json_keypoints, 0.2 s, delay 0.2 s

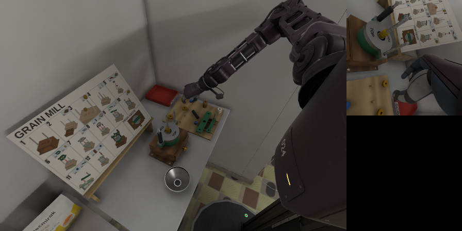R 380 -390 193, 20 -25 -95, 88 47 6, 18, tips 13 18 104, 13 59 105, 5 37 62, -8 34 55, -18 33 50. Base. Camera 262 182 742, 22 -63 -74, -96 -29 -4
{"arm": {"points": [355.8, -359.4, 306.7, 363.2, -398.5, 192.0, 396.4, -380.8, 194.3], "thumb": [12.9, 17.6, 104.4], "index": [13.1, 59.0, 105.2], "middle": [5.0, 36.9, 62.4], "ring": [-8.3, 33.7, 55.3], "little": [-17.7, 32.8, 49.7]}, "base": [0.0, 0.0, 0.000]}

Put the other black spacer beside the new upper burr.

{"arm": {"points": [315.1, -402.0, 211.6, 337.6, -459.2, 106.9, 367.4, -436.9, 107.8], "thumb": [12.9, 18.6, 104.4], "index": [13.1, 61.0, 105.2], "middle": [5.0, 36.9, 62.9], "ring": [-8.3, 33.7, 56.3], "little": [-17.7, 32.8, 50.7]}, "base": [0.0, -0.1, 0.000]}
